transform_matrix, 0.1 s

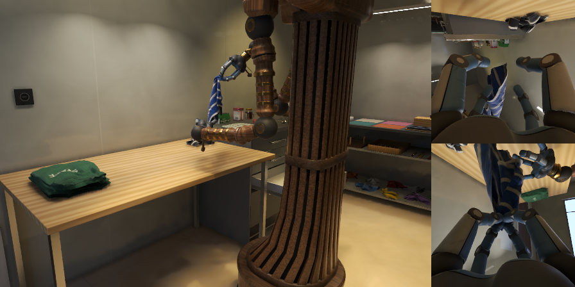R 583 -65 1298, 44 59 -67, -28 80 53, 8, tips 0 -13 174, 14 0 174, -1 14 174, -9 -3 172. L 589 67 980, 57 -82 -9, 55 46 -70, 83, tips 0 52 179, 51 0 179, 0 -51 179, -51 0 179. Base. Camera -762 1408 1319, 67 -71 -22, -72 -69 0
right matrix: -0.852 -0.280 0.443 0.583 0.046 0.803 0.594 -0.065 -0.522 0.526 -0.671 1.298; gripper: 0.008; thumb: 0.000 -0.013 0.174; index: 0.014 0.000 0.174; middle: -0.001 0.014 0.174; ring: -0.009 -0.003 0.172
left matrix: -0.615 0.546 0.569 0.589 -0.350 0.458 -0.817 0.067 -0.706 -0.702 -0.091 0.980; gripper: 0.083; thumb: 0.000 0.052 0.179; index: 0.051 0.000 0.179; middle: 0.000 -0.051 0.179; ring: -0.051 0.000 0.179
base: 0.000 0.000 0.000

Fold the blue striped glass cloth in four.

right matrix: -0.852 -0.280 0.443 0.583 0.045 0.803 0.595 -0.065 -0.522 0.526 -0.671 1.298; gripper: 0.000; thumb: 0.000 0.009 0.159; index: -0.020 0.000 0.148; middle: 0.000 -0.018 0.149; ring: 0.018 0.000 0.149
left matrix: -0.615 0.546 0.569 0.595 -0.350 0.458 -0.817 0.059 -0.706 -0.702 -0.091 0.981; gripper: 0.082; thumb: 0.000 0.051 0.179; index: 0.050 0.000 0.179; middle: 0.000 -0.050 0.179; ring: -0.050 0.000 0.179
